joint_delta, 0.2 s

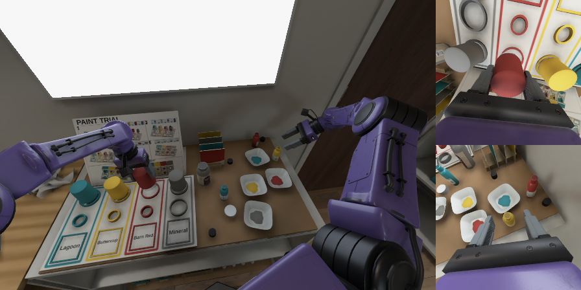R joints 131 54 -23 60 58 -88 80, 475 -587 141, 40 59 -70, 82 -57 0, 63. L joints 116 -5 31 61 -4 -72 30, 597 35 139, -3 -8 -100, 35 93 -8, 61. Torso joints 765. Base. Camera 123 -39 684, 63 -33 -70, -47 -88 0

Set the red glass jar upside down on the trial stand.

R502496496504499507499500 L473463467484473525517494
